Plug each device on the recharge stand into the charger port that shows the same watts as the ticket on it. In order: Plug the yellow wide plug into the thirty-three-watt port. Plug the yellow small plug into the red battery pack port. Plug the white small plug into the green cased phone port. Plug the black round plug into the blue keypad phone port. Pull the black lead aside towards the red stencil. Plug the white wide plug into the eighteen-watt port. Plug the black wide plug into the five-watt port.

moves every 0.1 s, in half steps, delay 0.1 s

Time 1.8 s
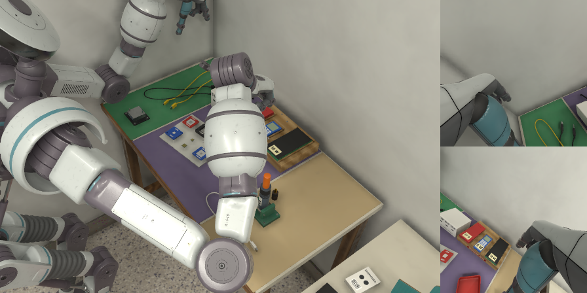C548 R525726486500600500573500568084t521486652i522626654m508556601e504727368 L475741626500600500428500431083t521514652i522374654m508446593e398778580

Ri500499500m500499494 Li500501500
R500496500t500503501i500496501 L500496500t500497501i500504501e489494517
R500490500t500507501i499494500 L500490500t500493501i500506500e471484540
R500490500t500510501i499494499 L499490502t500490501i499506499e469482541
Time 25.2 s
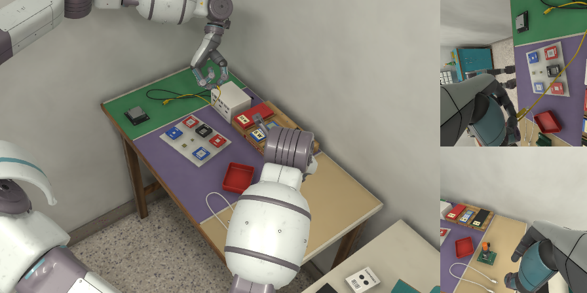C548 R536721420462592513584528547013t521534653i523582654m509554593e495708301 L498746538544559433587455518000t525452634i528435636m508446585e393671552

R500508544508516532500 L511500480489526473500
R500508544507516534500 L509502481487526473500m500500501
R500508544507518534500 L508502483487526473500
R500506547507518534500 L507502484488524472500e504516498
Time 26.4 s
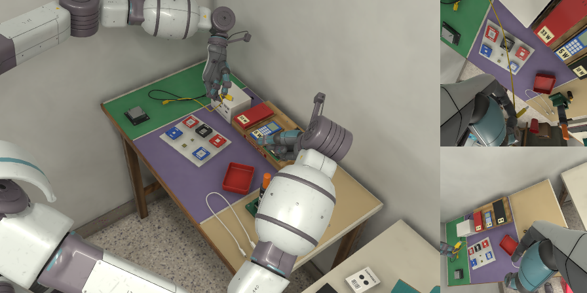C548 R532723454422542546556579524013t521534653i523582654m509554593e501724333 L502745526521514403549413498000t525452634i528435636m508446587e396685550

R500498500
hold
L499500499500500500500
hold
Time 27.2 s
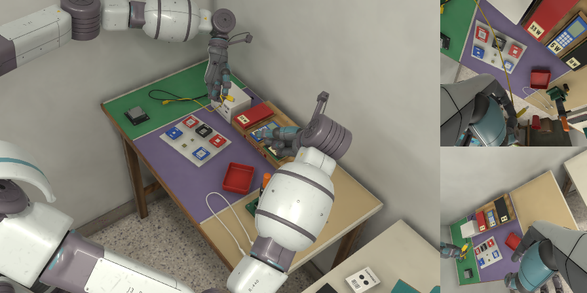C548 R531723459421534551550584522013t521534653i523582654m509554593e501727337 L502744525517508402541409500000t525452634i528435636m508446587e397688549

R483510591498520534500 L507502487485518469500
R480514594497520533500 L508504483484516471500
R480520597494520533500 L509502481484516468500
R480528597492520531500e488526577 L509502481484516468500
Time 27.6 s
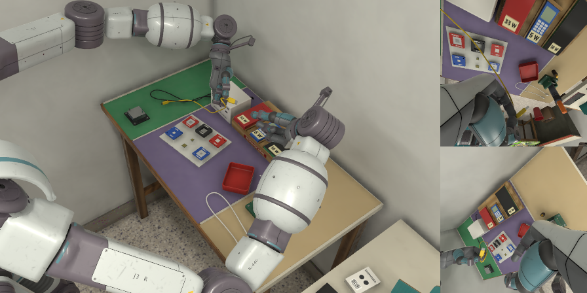C548 R527725481423514563528595513013t521534653i523582654m509554593e500732356 L503745521502493400518402507000t525452634i528435636m508446587e400696545

R480544591491520530500 L511502480484514468500
R481568576489520529500 L514502477484512468500
R486574556489518526500 L514502480485510472500
R490564534492514520500 L512500481488510478500
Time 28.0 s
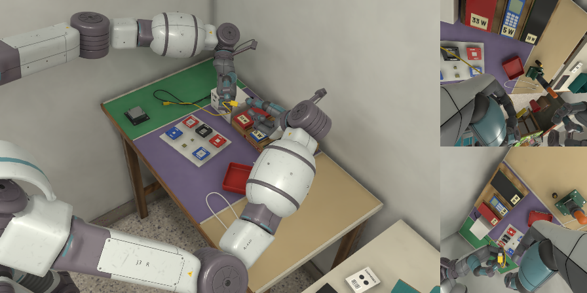C548 R524734498430504571510599505013t521534653i523582654m509554593e497737366 L505745518491484402498401516000t525452634i528435636m508446587e402700542

R495546517495510511500 L507500487493506485500
R499522507 L503498494496502493500
R499504501
hold
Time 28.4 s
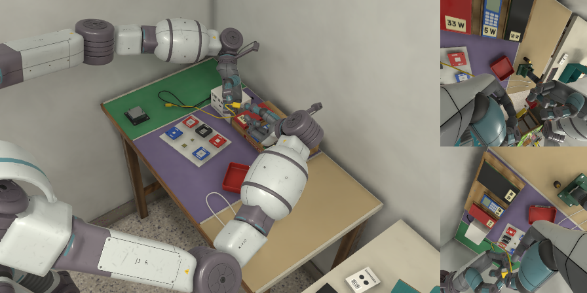C548 R523744503435500576500600500013t521535653i523582654m509554593e494741369 L507744515484480404487403523000t525452634i528435636m508446587e405703539

hold
hold
hold
R503500500
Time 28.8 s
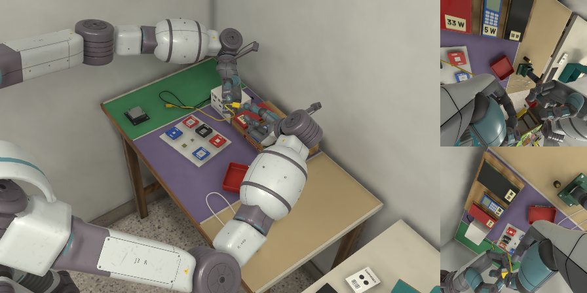C548 R523744504435500576500600500013t521535653i523582654m509554593e494741369 L506744515484479404488403523000t525452634i528435636m508446587e405704539

hold
hold
R496502502507502501500t500502500i500501501
R493504504514502500500t500503500i500498501
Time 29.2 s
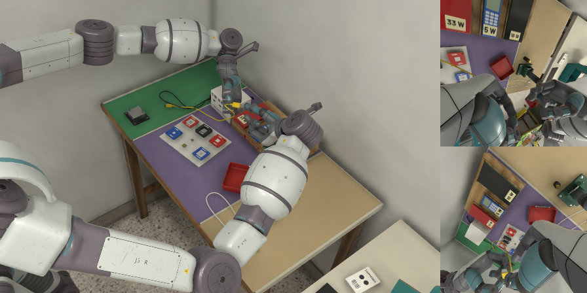C548 R523744504435500576500600500013t521535653i523582654m509554593e494741369 L506744515484479404488403523000t525452634i528435636m508446587e405703539

R490508507523504499500t500502500i499500500
R490506510528506499500t500507498i501494498m500500498
R488510510531508499500t500501500i501497500m500501500
R486510512530508498500t500504499i501495499m500500499
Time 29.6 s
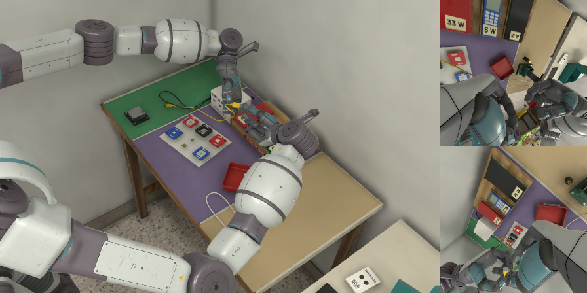C548 R521744505437489577501599515008t522538653i523580654m509554593e490747367 L506744515484479404488403523000t525452634i528435636m508446587e405703539

R485506516524506498500t501509498i501490498m500500497
R484500517517504500500t500498500i500501500m500500501e471530511
R482496522508502500500i499505501m500500502 L500500500
R482496522
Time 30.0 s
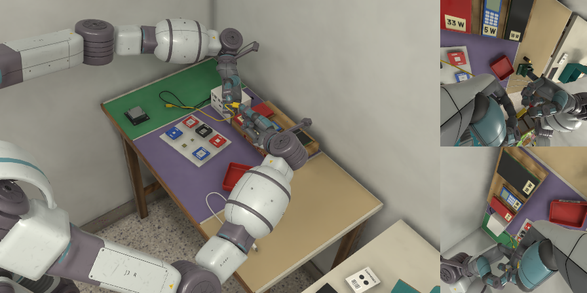C548 R518745509440476576503595532002t522542652i524574654m509554592e482756368 L506744515484479404488403523000t525452634i528435636m508446587e405704539

R489496514
R496500504
hold
hold
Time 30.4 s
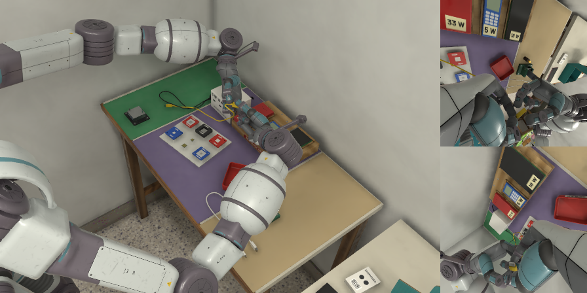C548 R516744511440476576504594533008t522538653i523578654m509554593e481756369 L506744515484479404488403523000t525452634i528435636m508446587e405704539

hold
Rt500504501i500497501
hold
Rt500505500i501495500
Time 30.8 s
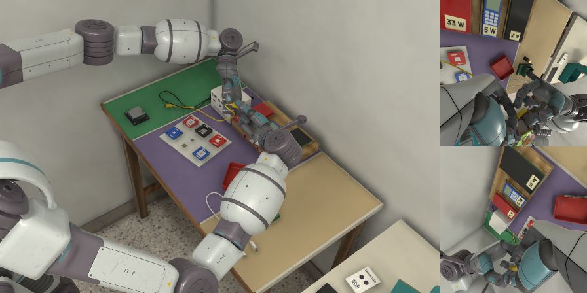C548 R516744511440476576504594533006t522540653i523577655m509554593e481756369 L506744515484479404488403523000t525452634i528435636m508446587e405704539

Rt500506500i501493500
Rt500505500i501494500
Rt500505500i501494500
Rt500503499i501495499
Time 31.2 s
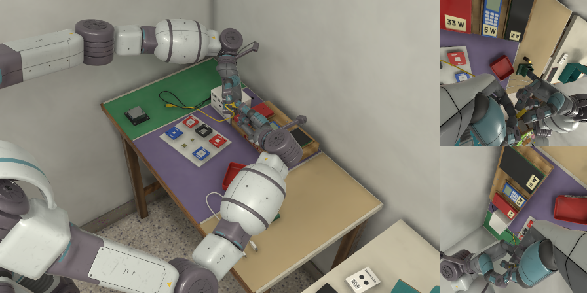C548 R516744511440476576504594533000t522545654i524571656m509554593e481756369 L506744515484479404488403523000t525452634i528435636m508446587e405704539

Rt501510496i502489496m500500497
Rt502517494i503483493m500499496
Rt502519493i503481492m500499496 Lt500495497
Rm500500496 Lt500494497i501505497m500500499
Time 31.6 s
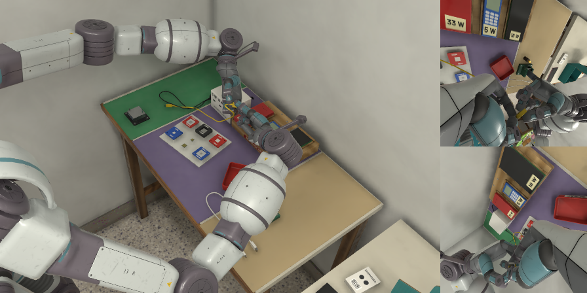C548 R516744511440476576504594533000t521546653i525569655m509554590e481756369 L506744515484479404488403523000t525452634i528435636m508446587e405704539

Rm500500496 Li501506497
Rm500500496 Lt500493496i501506496m500500498
Rm500500496 Li501507496
L500500500503500500500t500492496m500500498
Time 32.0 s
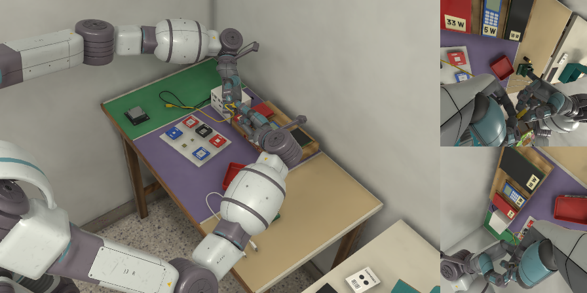C548 R516744511440476576504594533000t521547653i525569655m509554584e481756369 L506744515484479404488403523000t525452634i528435636m508446585e405704539

Rt503518494m500500496 L500498500514500500500i501508495m500500497e493474513
L500496503528502499500m500500497
L500492503535502500500t500493496i501506496m500500497
Rm500501498 L499498501538500500500t500494497i501505497m500499497
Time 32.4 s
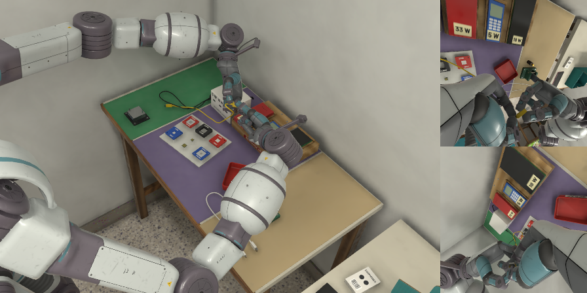C548 R516744511440476576504594533000t521547653i525569655m509554580e481756369 L507744515483492402488401510000t524452634i528435636m509445582e404699541

L499498501538498500500t500496498i501504498
L501492501538498500500
L500494500538498500500m500500501
L500496500538498500500t500496498i500504498m500500502
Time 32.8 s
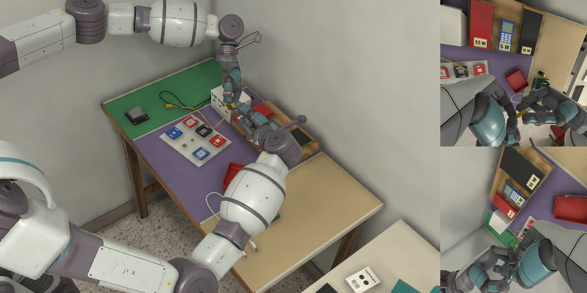C548 R516744511440476576504594533000t521547653i525569655m509555579e481756369 L507745515484519403488402483000t524452634i528434636m509444580e400689546

L500494500537498499500t500497498i500503498m500501503
L500494500538498498500m500501503
L500496500540496499500
L499496499538496500500m500500502
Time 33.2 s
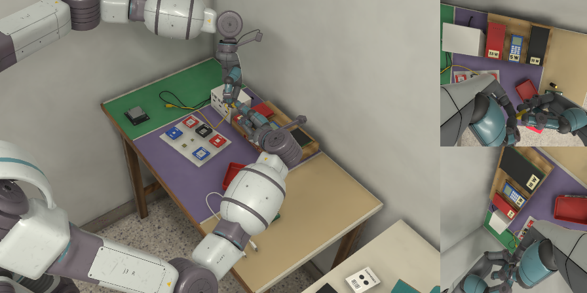C548 R516744511440476576504594533000t521547653i525569655m509555579e481756369 L507745516485544412488410457000t524453634i528434636m509446583e398679549

L499494499537496499500e497444503
Rt504518494m500501500 L499496499538496498500
L499494499538494498500
L500496497537494496500
